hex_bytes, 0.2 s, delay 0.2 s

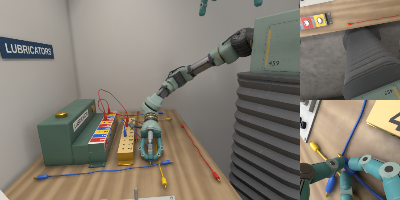R -8 368 595, -3 64 -77, 3 77 64, 11, tips 0 -17 147, 11 0 143, -12 0 144. L 195 -134 489, 0 100 0, -41 0 91, 142, tips 0 82 147, 71 -41 147, -71 -41 147. Base. Camera 384, -1 23 97, 100 3 0

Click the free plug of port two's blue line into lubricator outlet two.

7FF784799800800800FFF800800800800800800800800800800800800800800800000800800800800800800800800800800800800
